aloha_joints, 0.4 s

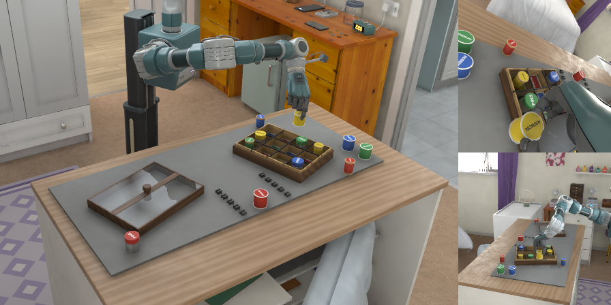R joints 112 16 -106 85 -99 101 -59, 597 -17 1065, 0 0 -100, 54 -84 0, 23, tips 15 21 124, 16 73 125, 7 45 63, -10 42 56, -22 41 51. Torso joints 677. Base. Camera 1087 -1645 1913, -36 78 -52, 90 44 4
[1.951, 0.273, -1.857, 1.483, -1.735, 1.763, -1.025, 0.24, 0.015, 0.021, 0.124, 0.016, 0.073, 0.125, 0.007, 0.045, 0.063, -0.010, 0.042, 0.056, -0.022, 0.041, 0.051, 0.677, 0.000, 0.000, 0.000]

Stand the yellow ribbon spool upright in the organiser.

[1.975, 0.511, -1.903, 1.595, -1.803, 1.705, -1.139, 0.09, 0.016, 0.036, 0.121, 0.016, 0.056, 0.121, 0.007, 0.045, 0.063, -0.010, 0.041, 0.056, -0.021, 0.041, 0.051, 0.677, 0.000, 0.000, 0.000]
